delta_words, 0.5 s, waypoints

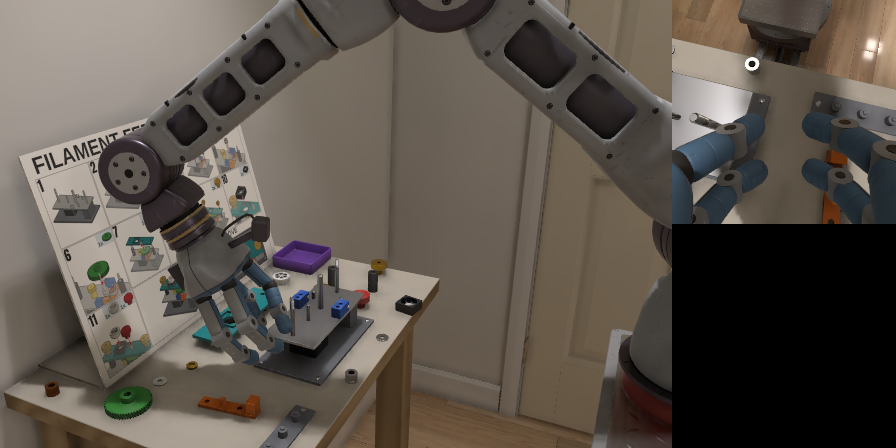R -87 421 674, 52 85 -9, -18 0 -98, 24, tips 18 -20 147, 18 20 147, -18 20 147, -18 -20 147. Base. Camera 495, 0 37 93, 100 1 0

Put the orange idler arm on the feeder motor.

R right 6 down 3 near 68 tipaway 2 cw 8 tipleft 11 open 6t500498500i500502500m500503500r500497500 B500500500
